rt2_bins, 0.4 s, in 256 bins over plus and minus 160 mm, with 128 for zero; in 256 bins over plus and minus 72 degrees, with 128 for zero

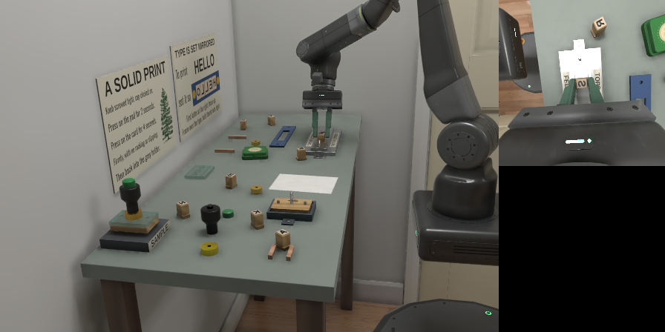R 428 -154 44, 1 38 -93, 100 -1 0, 24. Base. Camera 289 1219 441, 24 -91 -33, -97 -23 -6

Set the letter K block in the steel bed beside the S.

0 129 128 128 128 128 128 185 128 128 128
